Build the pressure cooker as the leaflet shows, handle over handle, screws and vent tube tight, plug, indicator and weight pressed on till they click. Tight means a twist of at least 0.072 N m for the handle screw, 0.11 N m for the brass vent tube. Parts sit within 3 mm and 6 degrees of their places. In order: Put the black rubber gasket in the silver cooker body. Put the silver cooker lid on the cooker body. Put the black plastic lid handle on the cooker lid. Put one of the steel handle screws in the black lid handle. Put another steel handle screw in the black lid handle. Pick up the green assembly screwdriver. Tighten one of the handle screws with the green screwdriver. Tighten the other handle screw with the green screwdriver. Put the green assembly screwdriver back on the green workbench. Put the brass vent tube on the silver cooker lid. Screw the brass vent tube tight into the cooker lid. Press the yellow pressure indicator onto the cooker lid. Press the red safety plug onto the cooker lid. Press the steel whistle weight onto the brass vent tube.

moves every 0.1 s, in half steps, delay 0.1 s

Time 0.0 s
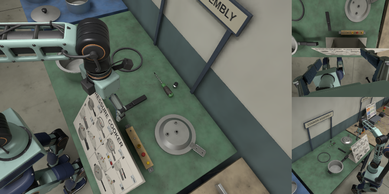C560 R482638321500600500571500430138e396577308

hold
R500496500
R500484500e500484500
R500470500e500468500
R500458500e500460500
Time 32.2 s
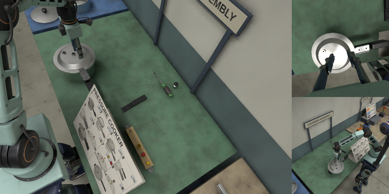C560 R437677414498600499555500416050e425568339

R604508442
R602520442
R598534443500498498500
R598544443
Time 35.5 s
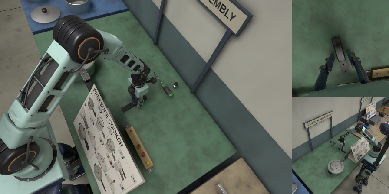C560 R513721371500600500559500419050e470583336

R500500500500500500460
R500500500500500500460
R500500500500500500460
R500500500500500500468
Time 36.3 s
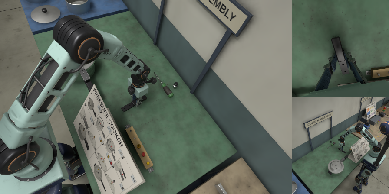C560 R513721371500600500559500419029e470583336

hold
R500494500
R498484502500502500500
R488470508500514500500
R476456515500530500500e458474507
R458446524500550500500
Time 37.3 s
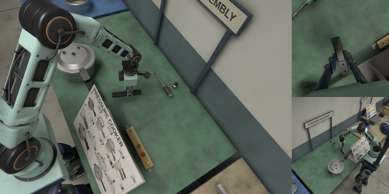C560 R500705378500600500510500401029e453573338

R430442512498584500500
R427442505498586500500
R425444498500584500500
R423452488500570500500
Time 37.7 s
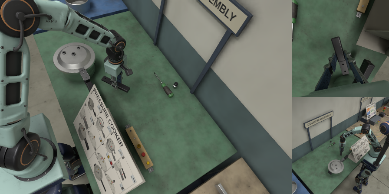C560 R484692381501600500448500414029e435566335

R417460478500558500500
R415478468500536500500
R420494465498518502500
R439504469
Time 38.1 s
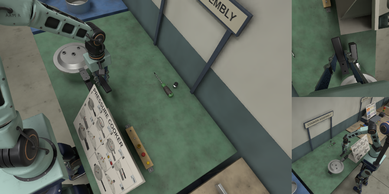C560 R469684378501600501419501442029e423558324

R461508480
R482506488
hold
hold
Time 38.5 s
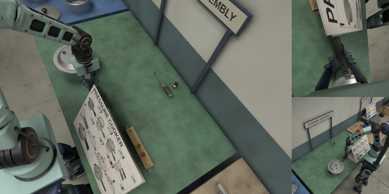C560 R457685371500600500416500446029e420556319

hold
hold
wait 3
Re509496494
hold
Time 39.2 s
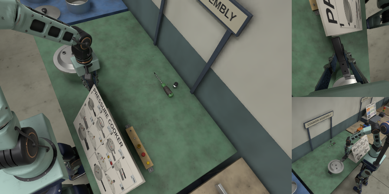C560 R457685371500600500416500446029e420556319

R498500502502500498500e512496490
R492500507505500495500e505494487
R489500512509502488500e489494485
R481500521512502480500e473494482
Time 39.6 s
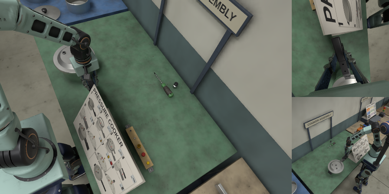C560 R456686372502600501416502446029e422555317

R476502526516500475500
R479502522513500478500
R485502515509500486500
R492506509506500493500
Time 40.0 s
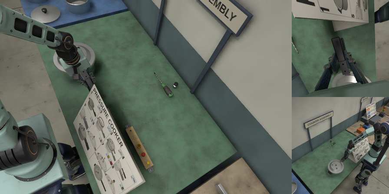C560 R452686377518598511417521448029e415554314

R497510503502500498500
R496508499500500502500
R496504497497500505500
R500500498491500512500
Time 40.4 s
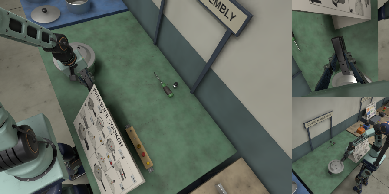C560 R451688378520597513418524448029e413554315

R504502501485500521500
R505504503484500525500
R503504505486500526500
R501500506493500515500
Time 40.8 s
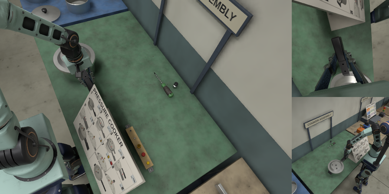C560 R451688378507600504416508447029e419556320

R499500506
R497500503500500500500
hold
hold
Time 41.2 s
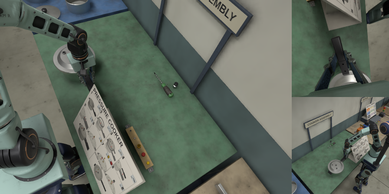C560 R451688379500600500415500447029e422558323

hold
R500504500
R500506500
R500504500
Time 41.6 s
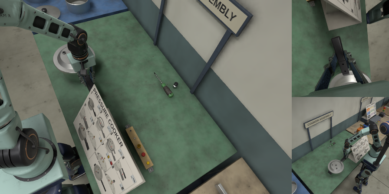C560 R451689379500600500415500447029e422558324

R500502500
hold
hold
R500500500
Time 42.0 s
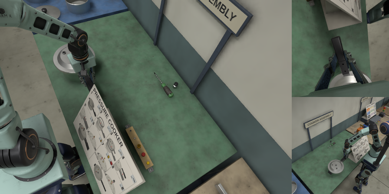C560 R451689379500600501415500447029e422558324

hold
hold
hold
hold
hold
R500500500500500500513
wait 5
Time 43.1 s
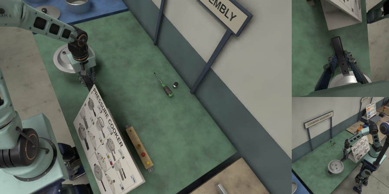C560 R451689379500600501415500447036e422558324

hold
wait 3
R500494500
R502486500
R508474500
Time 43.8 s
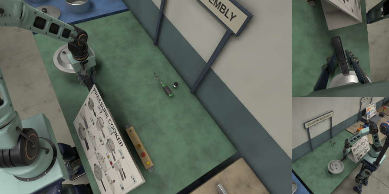C560 R451688379500600500415500447042e422558324

R520464500500500500497
R547462500
R576468498
R600480490500502500500
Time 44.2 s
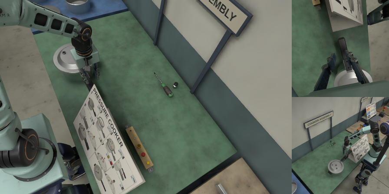C560 R459681379500600501415501447039e423556320

R610496482
R611516470
R605534459498502500500
R594548444
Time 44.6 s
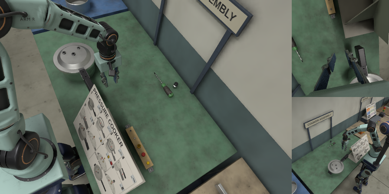C560 R482682374500600500415500448039e432558324

R582558431500502498500
R570560419
R558558408500502498500
R546556399
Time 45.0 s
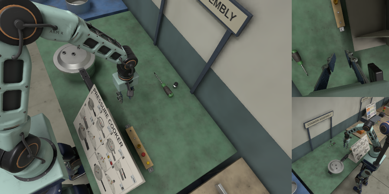C560 R500694358500600500414500449039e444563327

R534554395
R521548400
R514540407500502500500
R506528432
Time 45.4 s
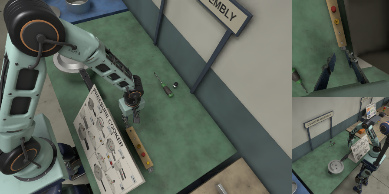C560 R506706336500600501414500449039e456565323

R503518456
R500508480
hold
R500500500
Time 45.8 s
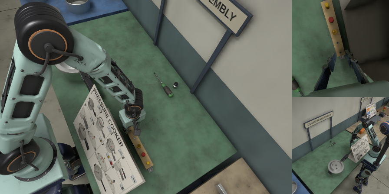C560 R507709327500600501414500450039e461565320

hold
hold
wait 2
R500506502500500500481
R500514502
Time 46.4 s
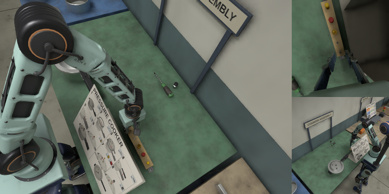C560 R507709328500600500414500450039e461565320

R499524504
R499532504
R499530504
R500524502
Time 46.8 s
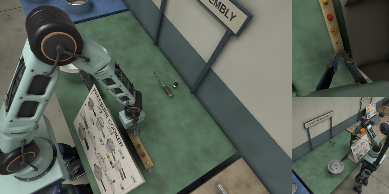C560 R507714328500600500414500450020e464568322

R500516502
R500510500
R500504500
hold
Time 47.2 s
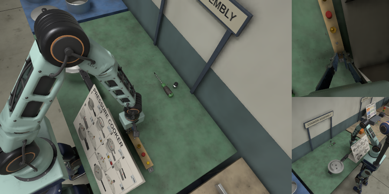C560 R507718329500600500414500450020e467571323

hold
R500500500500500500480
hold
hold
hold
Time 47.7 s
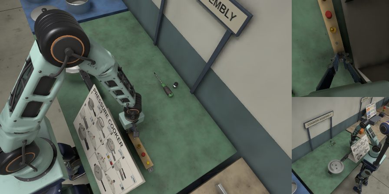C560 R507718329500600500414500450010e467571323

hold
hold
hold
hold
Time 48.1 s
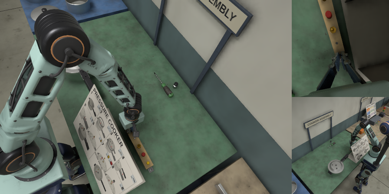C560 R507718329500600500414500450008e467571323

R500494500
R500488500
R500478500
R500470502
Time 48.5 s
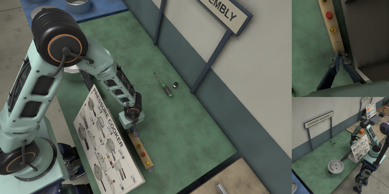C560 R507716329500600500414500450008e466570323

R498462512
R499458526
R493456552
R488456575
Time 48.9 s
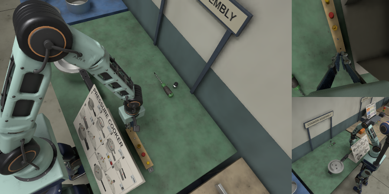C560 R506708333500600501413500450008e460566322

R482456596498498500500
R473456607
R463458607
R455460605
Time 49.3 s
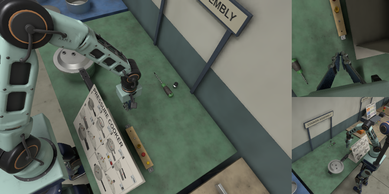C560 R501698354500600499414500449008e449564327

R444460599502498500500
R435460593
R425458582
R417458574
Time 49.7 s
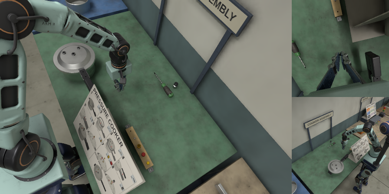C560 R488689375501600500414500448008e438563331

R408460566500498500500
R400462557
R392470545
R390478536502498502500
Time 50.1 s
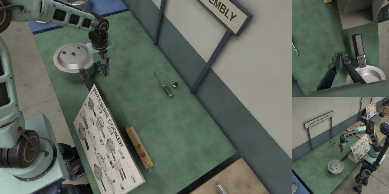C560 R468680388501600500415501448008e428561330

R396492527
R406502519
R432506510
R456506505
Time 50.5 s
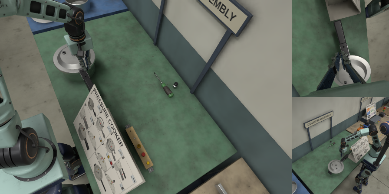C560 R448679393501600500415501447008e419560327

R481504502
hold
hold
hold
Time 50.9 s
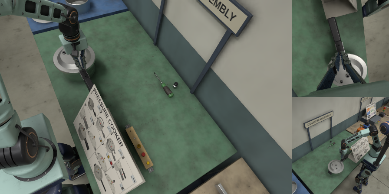C560 R442679394500600500415500447008e417560327

R500500502
hold
R500500500
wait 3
R500504500
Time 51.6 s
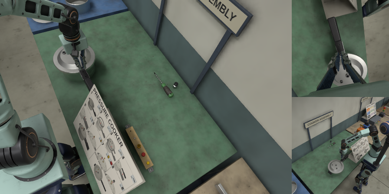C560 R442679394500600500415500447008e417560327

R498508500
R498514502
R496516501
R498514500
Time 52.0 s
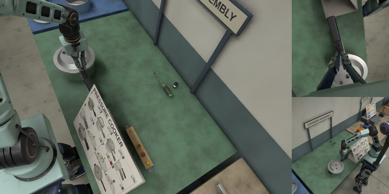C560 R442682394500600500415500447008e417560328

R498510500
hold
hold
hold
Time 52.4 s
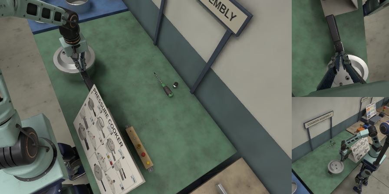C560 R442683394500600500415500447008e417561329

R500502500
R500506500
R500508500
R500508500
R500500500
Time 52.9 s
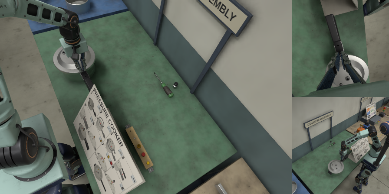C560 R441684395500600500415500447008e417561330

hold
hold
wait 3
R500498500
R500496500
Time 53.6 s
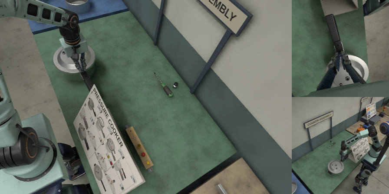C560 R441684395500600500415500447008e417561329

R500494502
hold
hold
R500500502
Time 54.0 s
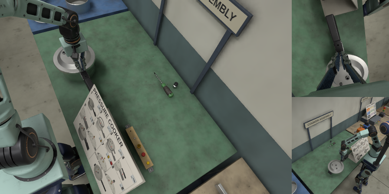C560 R441683395500600500415500447008e417561329

hold
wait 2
R500504500
R500508500
R500508500
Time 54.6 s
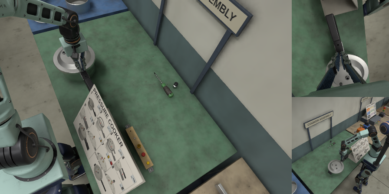C560 R441684395500600500415500447008e417561329

R500508500
R500508500
R500508500
hold
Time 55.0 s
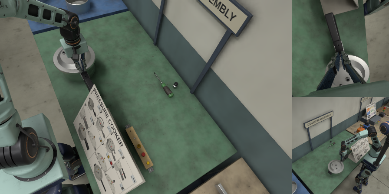C560 R441685395500600500415500447008e417562331

R500502498
hold
hold
R500500500500500500512
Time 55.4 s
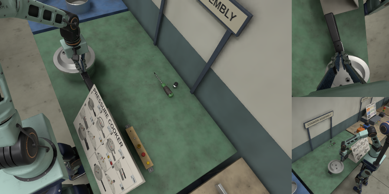C560 R441686395500600500415500447008e417562331

hold
hold
hold
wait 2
R500494500
